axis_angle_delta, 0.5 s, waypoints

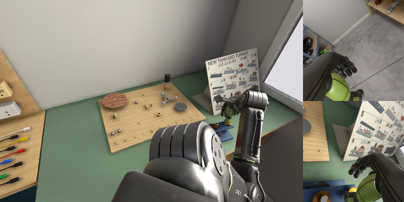R -114 -654 84, 1 -1 -100, 9 -100 1, 37, tips 17 17 125, 24 70 125, 6 70 125, -10 40 66, -21 39 59. L 222 534 284, 1 0 -100, -71 -71 -1, 41, tips 15 -19 124, 21 -75 125, 4 -75 125, -13 -75 121, -28 -76 109. Base. Head -70 40. Camera 47 -78 594, 26 -72 -64, -94 -34 0

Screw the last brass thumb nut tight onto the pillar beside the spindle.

right position: -2.1 -1.5 0.0; rotation: -0.90 0.43 0.03 0.3; gripper: 2.7; thumb: -0.5 1.1 -0.2; index: 0.0 0.0 0.0; middle: 0.0 0.0 0.0; ring: 0.0 0.0 -0.1; little: 0.0 0.0 0.0
left position: -0.1 -0.2 0.1; rotation: 0.90 -0.43 0.10 0.1; gripper: 4.0; thumb: 0.0 0.0 0.0; index: 0.0 0.0 0.0; ring: 0.0 0.0 0.0; little: 0.0 0.0 0.0
base: 0.0 0.0 0.0
